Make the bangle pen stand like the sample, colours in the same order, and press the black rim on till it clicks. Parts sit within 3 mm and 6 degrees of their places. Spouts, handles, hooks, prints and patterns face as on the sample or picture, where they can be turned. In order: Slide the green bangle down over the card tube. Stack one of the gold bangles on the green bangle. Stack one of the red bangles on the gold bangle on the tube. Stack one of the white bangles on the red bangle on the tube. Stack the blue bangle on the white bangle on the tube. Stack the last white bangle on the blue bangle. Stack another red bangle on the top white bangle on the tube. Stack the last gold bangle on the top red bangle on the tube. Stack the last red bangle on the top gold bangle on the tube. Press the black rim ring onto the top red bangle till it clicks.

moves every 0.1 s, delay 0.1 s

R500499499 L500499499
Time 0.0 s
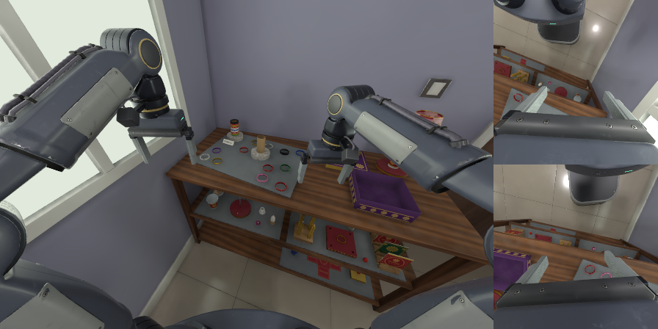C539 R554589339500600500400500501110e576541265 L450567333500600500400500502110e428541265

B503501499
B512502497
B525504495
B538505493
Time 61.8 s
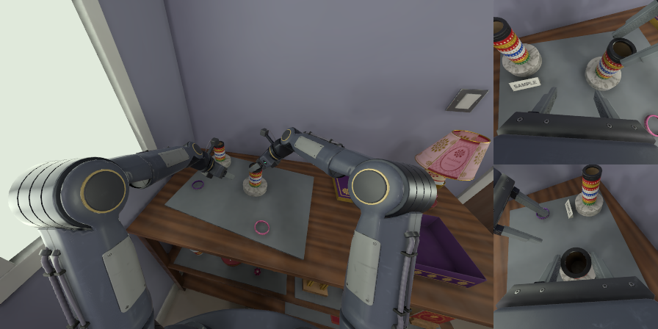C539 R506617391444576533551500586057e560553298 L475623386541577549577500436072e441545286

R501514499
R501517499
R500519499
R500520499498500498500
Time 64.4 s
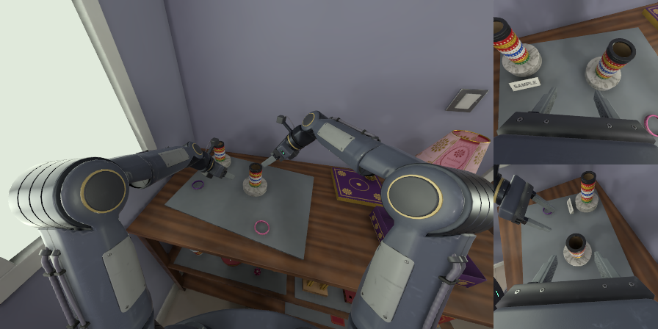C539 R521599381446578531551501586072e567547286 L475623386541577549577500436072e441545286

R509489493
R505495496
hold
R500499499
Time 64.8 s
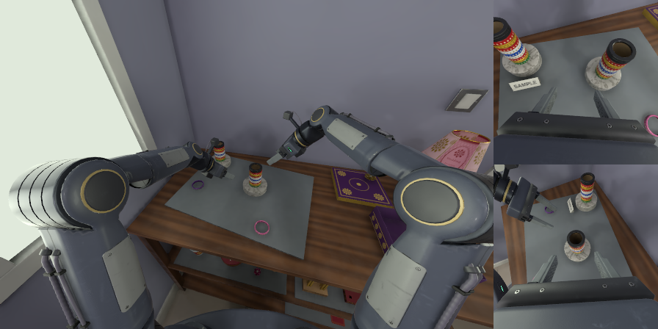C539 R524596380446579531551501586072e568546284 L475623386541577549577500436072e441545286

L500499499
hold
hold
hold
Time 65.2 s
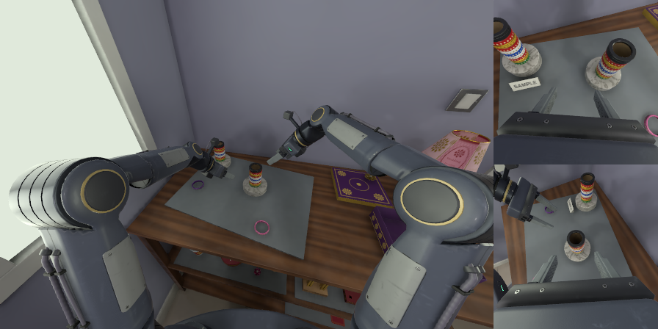C539 R524596380446579531551501586072e568546284 L475623386541577549577500436072e441545286

hold
hold
hold
hold
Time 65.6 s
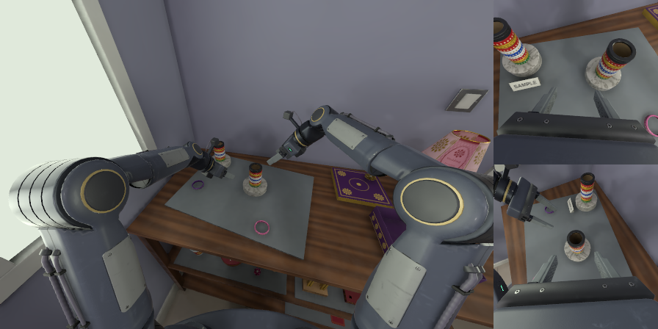C539 R524596380446579531551501586072e568546284 L475623386541577549577500436072e441545286

done
